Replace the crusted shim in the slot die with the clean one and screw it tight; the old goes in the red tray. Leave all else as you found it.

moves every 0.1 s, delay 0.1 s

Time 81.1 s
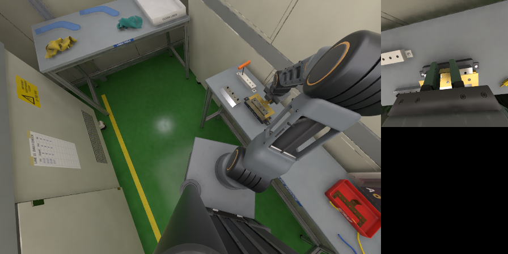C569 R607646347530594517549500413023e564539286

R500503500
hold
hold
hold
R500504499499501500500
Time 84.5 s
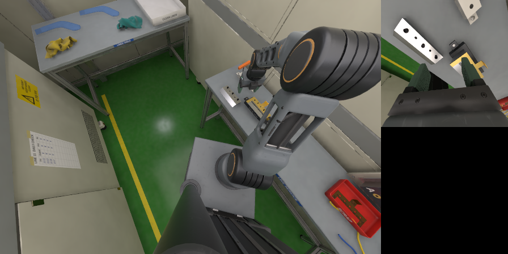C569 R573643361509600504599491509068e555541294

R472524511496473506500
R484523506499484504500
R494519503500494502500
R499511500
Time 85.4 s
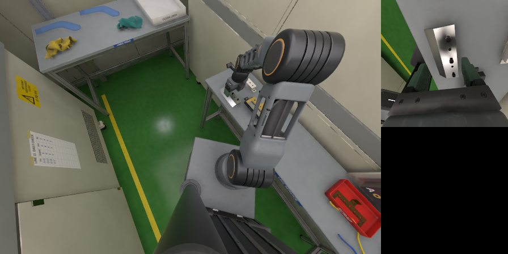C569 R560656366500600500587500550068e553548305

R501521499
R500523500
R500519499
R500514499
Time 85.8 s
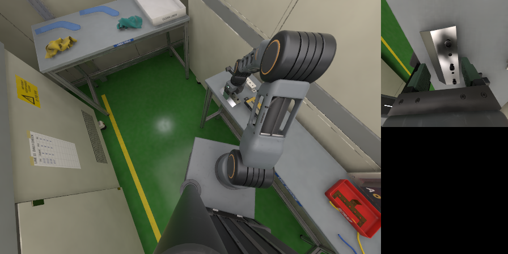C569 R560663366500600500587501550068e554551308

R500511500
hold
hold
R500501500
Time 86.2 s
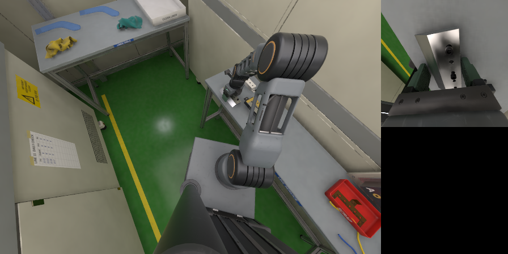C569 R560667366500600500587500550068e554553311

R500501500500499500500
R500501500500499500460
R500501500500500500460
R500501500499500500460
hold
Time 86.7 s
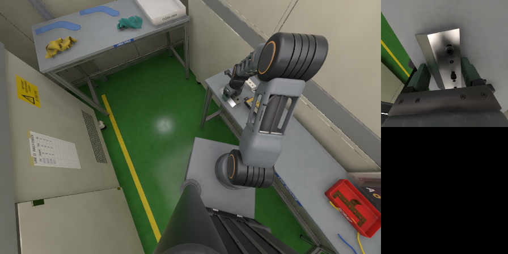C569 R560667366500600500586500550068e554553311

R499501500500500500460
R499501500500500500490
R499501500500500500490
R499501500500500500490
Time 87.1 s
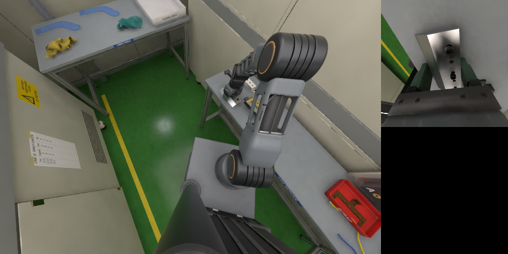C569 R560667366500600500586500550060e554553311

hold
hold
hold
hold
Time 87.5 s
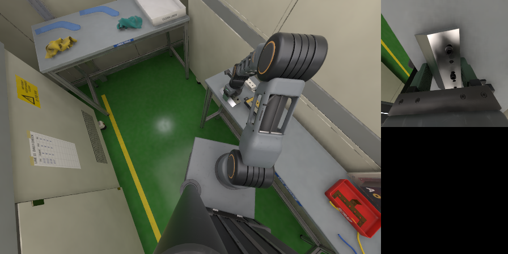C569 R560667366500600500586500550060e554553311

R499492500
R499482500
R500466501
R502453500
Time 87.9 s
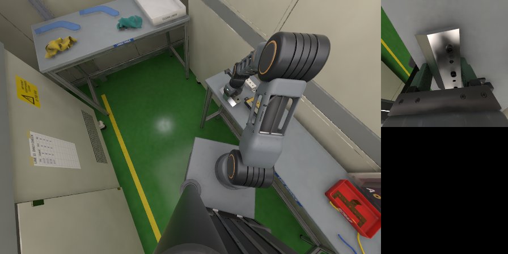C569 R560665366500600500586500550060e554552309

R505452497
R511458492
R521472484
R530484478
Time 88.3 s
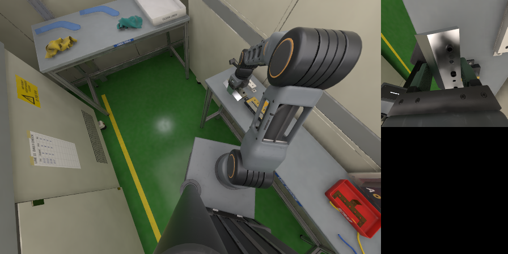C569 R562646364500600500586500550060e553544298

R536494472
R540498469
R542500468
R541501469
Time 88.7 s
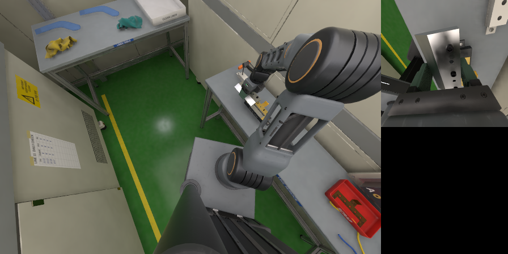C569 R578644353500600500586500550060e558540290

R535502473
R528504479
R516509488
R505513496
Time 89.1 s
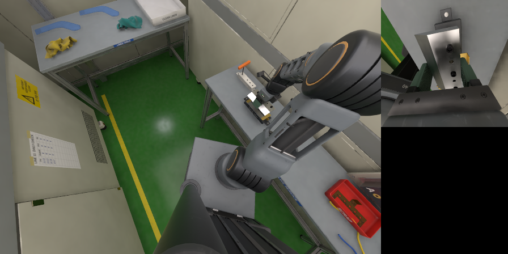C569 R593646341500600500586500550060e563539286

R500508500
hold
R500497500
hold
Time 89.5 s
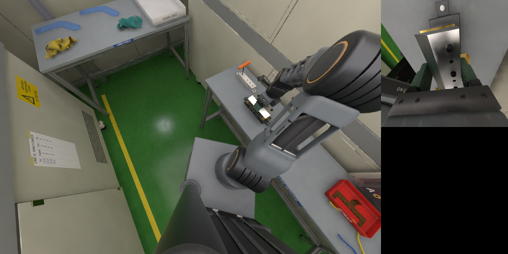C569 R595650340500600500586500550060e565540288

hold
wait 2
R500499500
R500501500
R500502500
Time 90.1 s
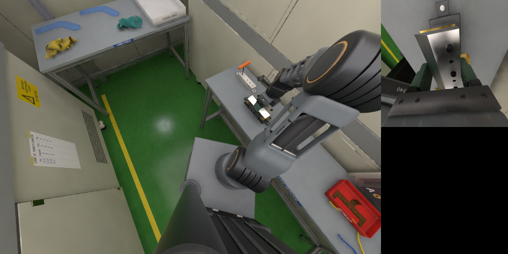C569 R595651340500600500586500550060e565540288

R500502500
R499501500
R499501500
R500502500
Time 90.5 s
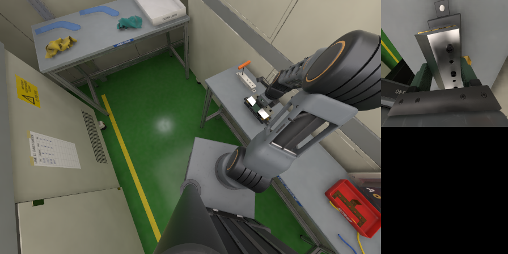C569 R594653340500600500586500550060e566541290

R500503500
R500506500
R500497500500500500500
hold
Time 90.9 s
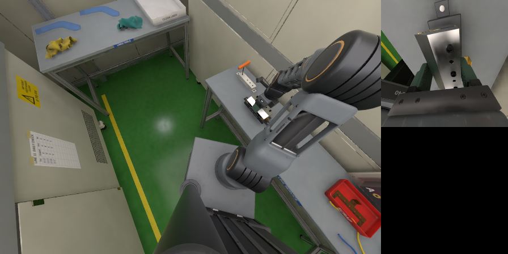C569 R595653341501600500586499550060e566541290

hold
hold
hold
hold
hold
